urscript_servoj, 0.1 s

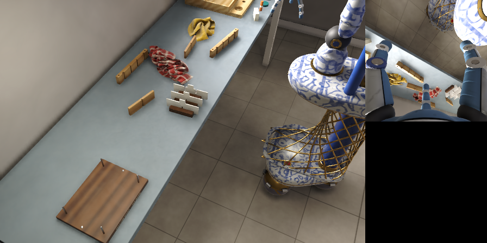R joints 4 -10 -21 119 -4 71 -114, 321 -141 292, 0 0 -100, 0 100 0, 142, tips 0 -82 147, 71 41 147, -71 41 147. Torso joints 579. Base. Camera 213 1507 1232, 25 -60 -76, -92 -38 -1
servoj([0.0747, -0.1809, -0.3676, 2.0803, -0.0686, 1.2313, -1.9847])
rq_move(0)
set_thumb([0.000, -0.082, 0.147])
set_index([0.071, 0.041, 0.147])
set_middle([-0.071, 0.041, 0.147])
set_torso([0.579])
set_base([0.000, 0.000, 0.0000])

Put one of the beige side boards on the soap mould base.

servoj([0.0733, -0.1542, -0.3634, 2.0744, -0.0586, 1.2128, -1.9567])
rq_move(3)
set_thumb([0.000, -0.077, 0.147])
set_index([0.066, 0.038, 0.147])
set_middle([-0.066, 0.038, 0.147])
